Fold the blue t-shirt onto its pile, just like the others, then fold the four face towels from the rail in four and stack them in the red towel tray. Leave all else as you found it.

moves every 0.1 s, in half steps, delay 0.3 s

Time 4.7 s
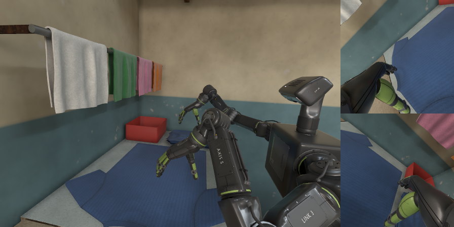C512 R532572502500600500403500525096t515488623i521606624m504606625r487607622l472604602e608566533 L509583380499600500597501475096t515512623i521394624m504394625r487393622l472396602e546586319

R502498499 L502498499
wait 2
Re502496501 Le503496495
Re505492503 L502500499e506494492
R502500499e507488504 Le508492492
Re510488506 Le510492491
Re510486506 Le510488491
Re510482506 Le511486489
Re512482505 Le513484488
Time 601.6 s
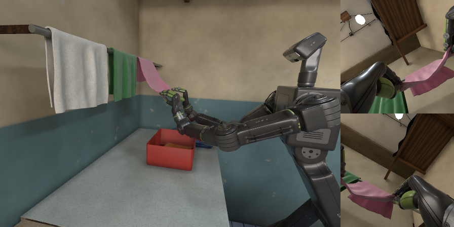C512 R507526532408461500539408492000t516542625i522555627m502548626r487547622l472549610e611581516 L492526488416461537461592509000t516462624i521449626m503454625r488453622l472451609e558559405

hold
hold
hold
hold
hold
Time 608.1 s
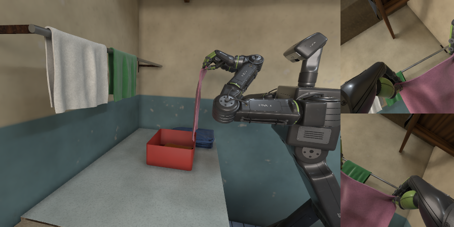C512 R554489520415552499448415511000t515542625i521554627m502548625r487547622l472549610e628542563 L543489471422552536552585489000t516461624i521449626m503454624r488453622l472451609e552531407

hold
hold
hold
hold
hold
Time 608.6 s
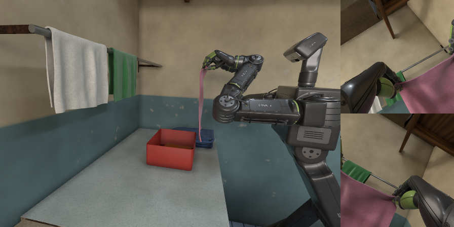C512 R554489520415552499448415511000t515542625i521554627m502548625r487547622l472549610e628542563 L543489471422552536552585489000t516461624i521449626m503454624r488453622l472451609e552531407

hold
hold
hold
hold
hold
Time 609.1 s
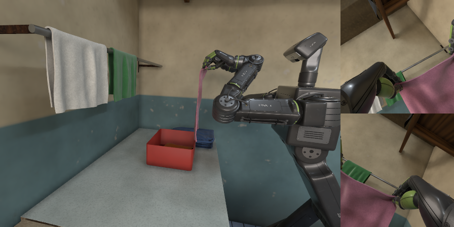C512 R554489520415552499448415511000t515542625i521554627m502548625r487547622l472549610e628542563 L543489471422552536552585489000t516461624i521449626m503454624r488453622l472451609e552531407

hold
hold
hold
hold
hold
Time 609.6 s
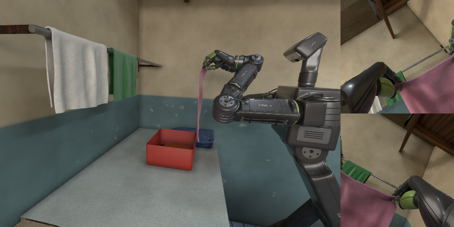C512 R554489520415552499448415511000t515542625i521554627m502548625r487547622l472549610e628542563 L543489471422552536552585489000t516461624i521449626m503454624r488453622l472451609e552531407

hold
hold
hold
hold
hold
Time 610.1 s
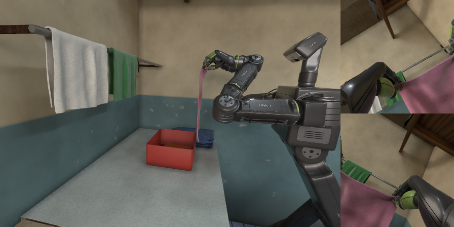C512 R554489520415552499448415511000t515542625i521554627m502548625r487547622l472549610e628542563 L543489471422552536552585489000t516461624i521449626m503454624r488453622l472451609e552531407

hold
B500502500
B503510502
B507522505
B511535508
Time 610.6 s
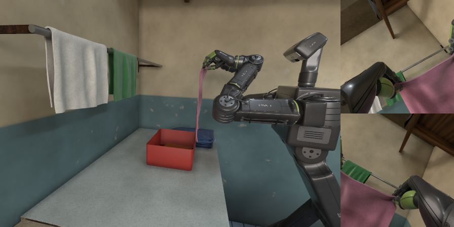C512 R554489520415552499448415511000t515542625i521554627m502548625r487547622l472549610e628542563 L543489471422552536552585489000t516461624i521449626m503454624r488453622l472451609e552531406

L491500482 B514546510
B516554511
B517558512
B517558512
B516555512
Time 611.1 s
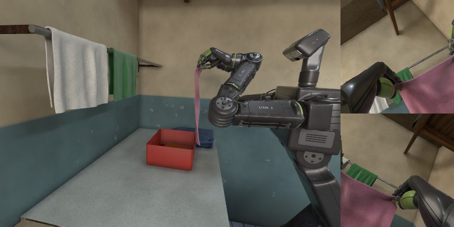C512 R538489498415552496447415510000t515542625i521554627m502548625r487547622l472549610e611542544 L530489449421552533552585491000t516461624i521449626m503454624r488453622l472451609e541532385

B514550510
B512541509
B509529506
B505516504
hold
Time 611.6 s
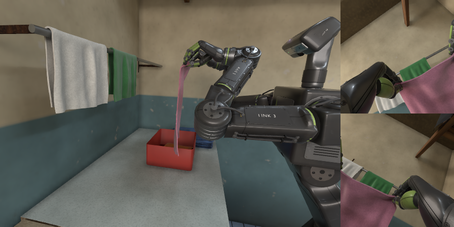C512 R519489469415552493447415507000t515542625i521554627m502547625r487547622l472549610e591542519 L513489419420552530553585493000t516461624i521449626m503454624r488453622l472451609e527531357

hold
hold
L499498496500500500500
hold
hold
